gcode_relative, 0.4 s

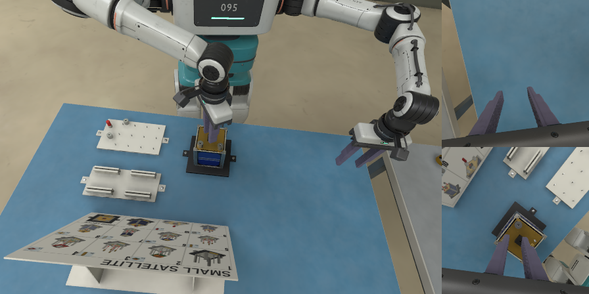R 451 -76 1025, 0 0 -100, -95 -30 0, 27. L 559 350 988, 0 0 -100, -20 -98 0, 52. Base. Camera 834 -138 1603, -50 13 -86, 12 99 8

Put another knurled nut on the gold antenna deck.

T1 G91 G1 X-42.8 Y-70.5 Z-10.2 A0.0 B0.0 C33.0 S26.6
